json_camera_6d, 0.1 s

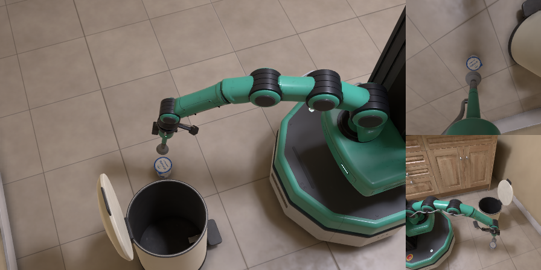R -144 51 1829, -16 46 87, -8 88 -48, 40. Camera 1823, 0 -48 -88
{"arm": {"position": [-0.144, 0.051, 1.829], "rotation": [0.984, 0.144, 0.104, -0.078, 0.876, -0.476], "gripper": 0.040}}

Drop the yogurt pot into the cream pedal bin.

{"arm": {"position": [-0.144, 0.053, 1.833], "rotation": [0.984, 0.144, 0.103, -0.078, 0.876, -0.476], "gripper": 0.040}}
